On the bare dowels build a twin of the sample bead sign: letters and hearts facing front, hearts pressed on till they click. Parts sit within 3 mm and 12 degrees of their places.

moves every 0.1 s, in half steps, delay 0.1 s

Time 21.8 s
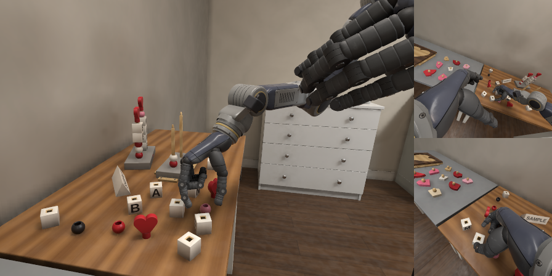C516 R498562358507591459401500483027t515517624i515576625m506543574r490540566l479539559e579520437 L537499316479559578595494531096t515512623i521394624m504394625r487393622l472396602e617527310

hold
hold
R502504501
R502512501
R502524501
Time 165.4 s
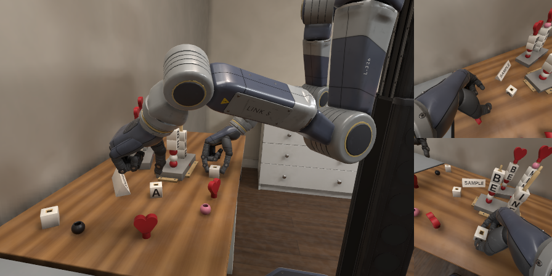C516 R507573423492592461402500519017t515524624i515568626m506543574r490540566l478539559e601525485 L469549366508591540598500480023t515479624i515427625m506456574r490460566l479461560e559527359

Ri500499500
Rt500504499i501495498
R502500501t500509498i501489497m500500498r500500498l501501498
Rt501513497i502485496m500500497r500500497
Rm500500497l501500497
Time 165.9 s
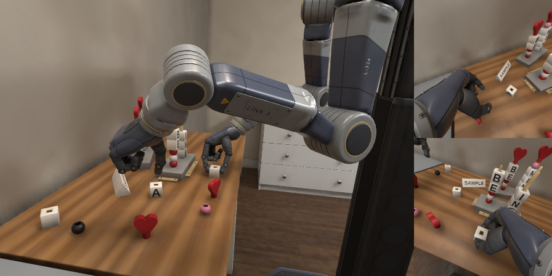C516 R507573423492592461402500519015t515525624i515566625m506543573r490540565l479539559e601525485 L469549366508591540598500480023t515479624i515427625m507456574r490460566l479461560e559527359

R502492501t501515496m500500497r500500497l500500498
R502480501m500500497r500500497l500500498
R498462504m500500497r500500497l500500498e495500502
R492442510e493502497
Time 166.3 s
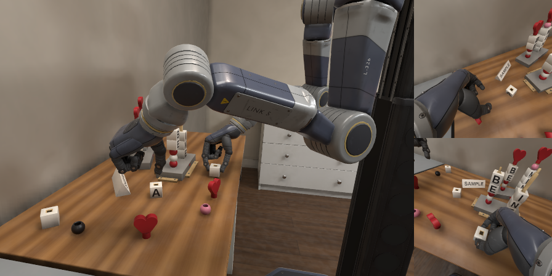C516 R507571423492592461402500519014t515526624i516565625m506543569r490540561l479540556e601525485 L469549366508591540598500480023t515479624i515427625m507456574r490460566l479461560e559527359

R482428517t501514497m500500497r500500497l500501498
R471422525
R464420531m500500497r500501498l500501498
R463420532
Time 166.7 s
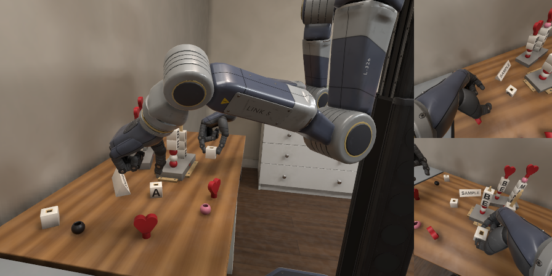C516 R503557427492592461402500519014t515526624i516566625m506543566r490540558l479540553e599526482 L469549366508591540598500480023t515479624i515427625m506456574r490460566l479461560e559528359

R462420534502500501500
R460420535m500501499r499501499l500501499
R460422535
R460426535
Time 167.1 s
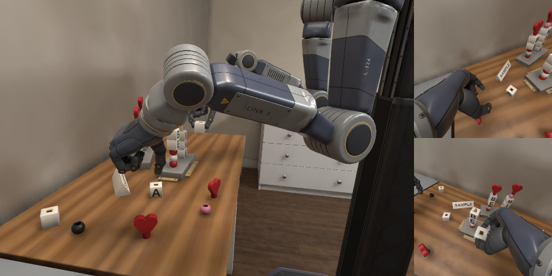C516 R494539434492592461402500519014t515526624i516566625m506544564r490541557l478541552e592528466 L469549366508591540598500480023t515479624i515427625m507456574r490460566l479461560e559528359

R456438538m500501499r500501499
R455454542
R462472536e439478454
R472488525
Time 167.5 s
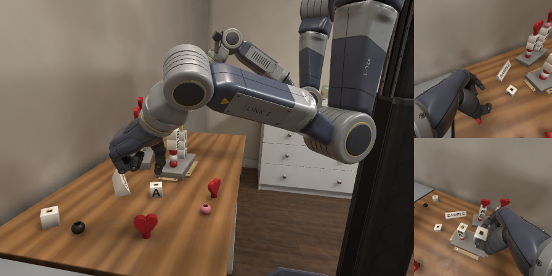C516 R484526442492592461402500519015t515526624i516566625m506545563r490542556l478542551e576525449 L469549366508591540598500480023t515479624i515427625m507456574r490460566l479461560e559528359

R485496516
R494500509
hold
hold
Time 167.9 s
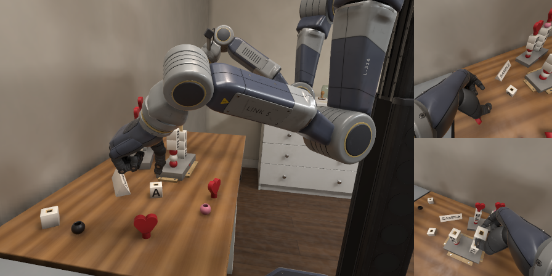C516 R479525446492592462402500519015t515526624i516566625m506545563r490542556l478542551e570523446 L469549366508591540598500480023t515479624i515427625m507456574r490460566l479461560e559528359

R502498501
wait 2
R502504501498500499500
R502508501
R501514503499500497500
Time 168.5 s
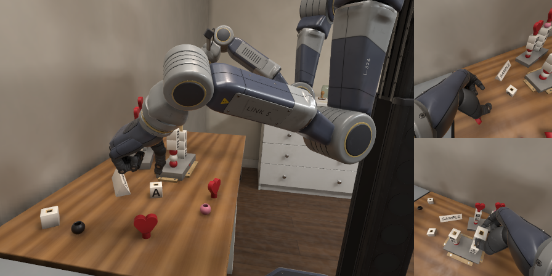C516 R479525446492592461402500519015t515526624i516566625m506545563r490542556l478542551e570523446 L469549366508591540598500480023t515479624i515427625m506456574r490460566l479461560e559528359

R502520501497500497500
R502524501t502514496r500501500
R502526501
R502530501
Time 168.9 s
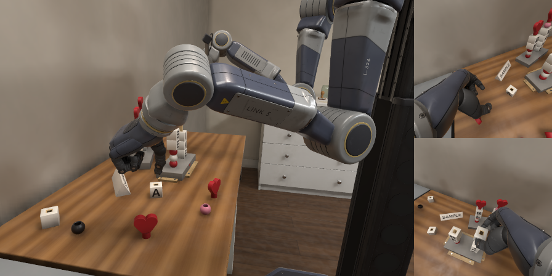C516 R479529446494591460402502519015t515526624i516566625m506545563r490542556l478542551e572524447 L469549366508591540598500480023t515479624i515427625m507456574r490460566l479461560e559528359

R502538501
R504548502
R502552501
R502542501
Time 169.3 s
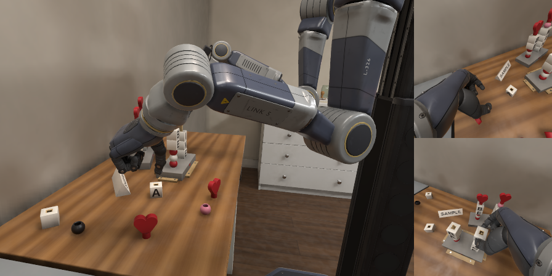C516 R479538446494591460402502519015t516526624i515566625m506545563r490543556l478542551e577525451 L469549366508591540598500480023t515479624i515427625m506456574r490460566l479461560e559528359

R502526501t501511498i501490498
R502514501t500504499i500497499
Rt500499500i500501500
Rt500498500i500502500
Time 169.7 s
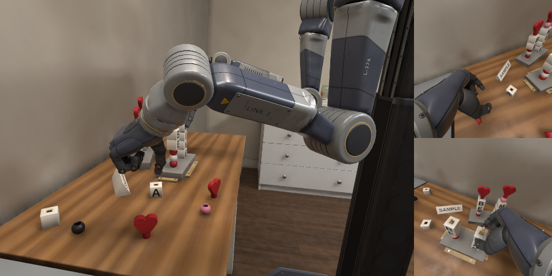C516 R479545446494591460402502519015t516525624i515566625m506545563r490543556l478542551e580526453 L469549366508591540598500480023t515479624i515427625m507456574r490460566l479461560e559528359

Rt500497500i500503500
Rt500496500i500504500
Rt500493500i500508500m500499505r500499502l500499501
Rt500496500m500498507r500498506l501497503
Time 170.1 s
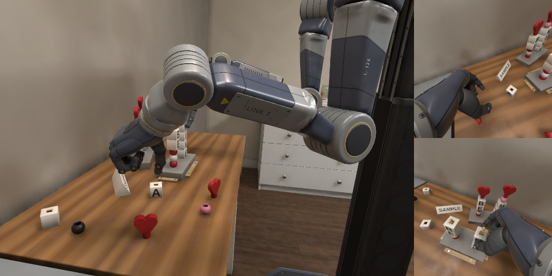C516 R479545446494591460402502519021t515522624i515569625m506545563r490543556l478542551e580526453 L469549366508591540598500480023t515479624i515427625m506456574r490460566l479461560e559528359

Rm500498508r500499504l501498505
Rm500500506l500499503
Rm500501504r500500502l500500502
Rl500500502
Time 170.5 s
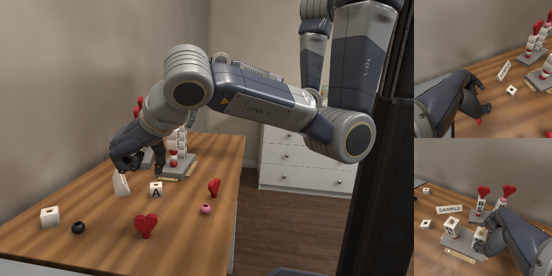C516 R479545446494591460402502519027t515518624i515576625m506543571r490541561l479539556e580526453 L469549366508591540598500480023t515479624i515427625m507456574r490460566l479461560e559528359

Rm500500502r500500502
Rr500500502l501500502
Rr500500502
Rr500500502l500500502
hold
Rr500499501l500500501
Le494500510
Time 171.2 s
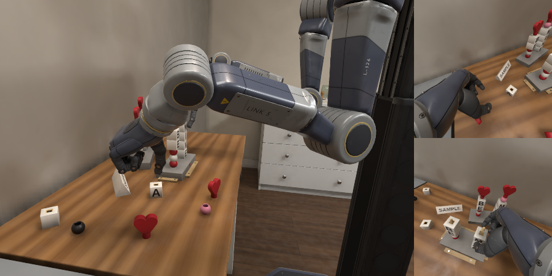C516 R479545446494591460402502519027t515518624i515576625m506543574r490541565l478539559e580526453 L469549366508591540598500480023t515479624i515427625m506456574r490460566l479461560e559528359

Rr500499501
Le495500513
R503492510 L510504502500496500500
R506482522 L521508506500492500500
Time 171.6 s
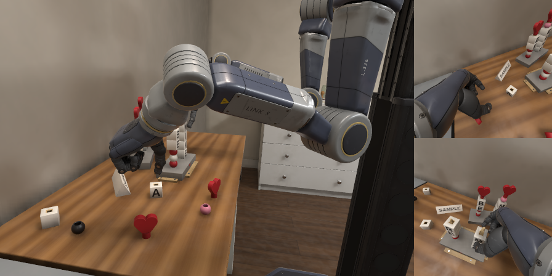C516 R479545446494591460402502519027t515518624i515576625m506543574r490540566l479539560e580526453 L469549366508591540598500481023t515479624i515427625m506456574r490460566l479461560e559528361

R512468539500498500500 L538516507497484501500
R518460557500492500500 L551524512497478501500
R523460572500482500500 L563530515500472500500
R526468580500474500500e445486493 L569532517500468500500
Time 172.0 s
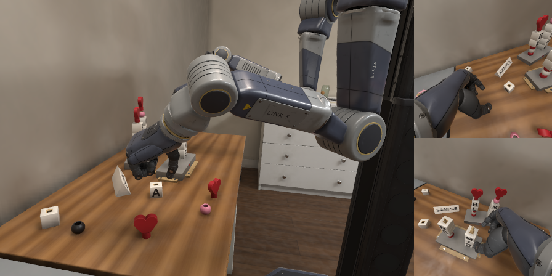C516 R481539454495591460401502517027t515518624i515576625m506543574r490540566l479539560e577526453 L476553367503592540600500492023t515479624i515427625m506456574r490460566l479461560e570528365

R528472580499470502500e434482497 L569534517498468499500
R528476579499468502500 L567536516498468499500
R528478574499468502500 L565532516498470499500
R526478569502470501500 L559528513497474501500e583458514
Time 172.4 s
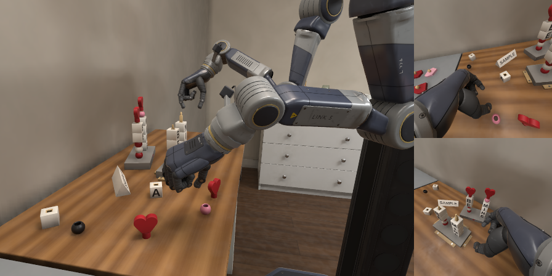C516 R487532472503591459400501495027t515518624i515576625m506543574r490540566l479539560e564522453 L490560370494592539599500516023t515479624i515427625m506456574r490460566l479461560e594523372

R520484551502476501500 L544522509499480502500e559468504
R513490531500486500500 L527514507500488500500e534480501
R505494513500494500500 L514506502e513490499
R503498503 L506502500500498500500e504496500
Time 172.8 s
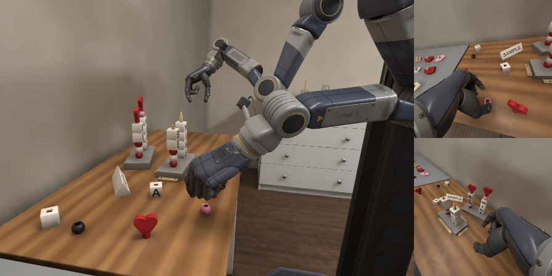C516 R492529483509591460402500478027t515518624i515576625m506543574r490540566l479539560e553519459 L499565373488592536595500531023t515479624i515427625m506456574r490460566l479461560e608516373

R503500499500498500500 L503502499
hold
hold
hold
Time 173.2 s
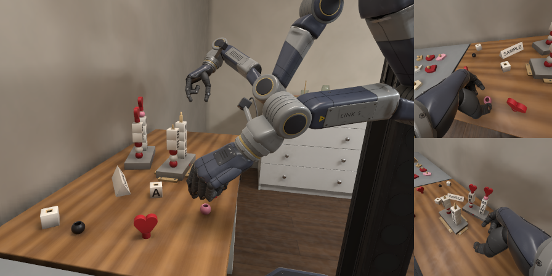C516 R492529484509591460403500476027t515518624i515576625m506543574r490540566l479539560e552518460 L500566373487592536595500532023t515479624i515427625m507456574r490460566l479461560e609515373

L503504499
L501510498
L501520498
L501528498
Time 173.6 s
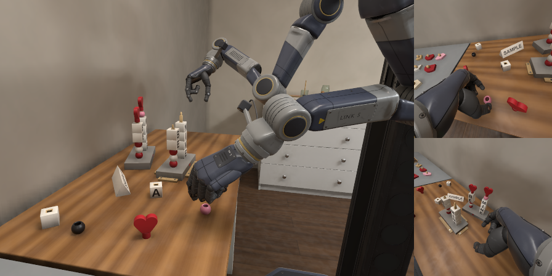C516 R492529484509591460403500476027t515518624i515576625m506543574r490540566l479539560e552518460 L500567372487592536595500532023t515479624i515427625m506456574r490460566l479461560e609515373

L502532501
L502530501
L501524498
L501514498
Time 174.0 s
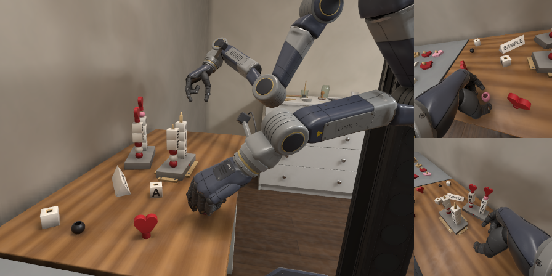C516 R492529484509591460403500476027t515518624i515576625m506543574r490540566l479539560e552518460 L500574372488592536595500532023t515479624i515427625m506456574r490460566l479461560e608516373

L502506501
L502502501
hold
Lt500497500i500504500
Lt500496500i500505500
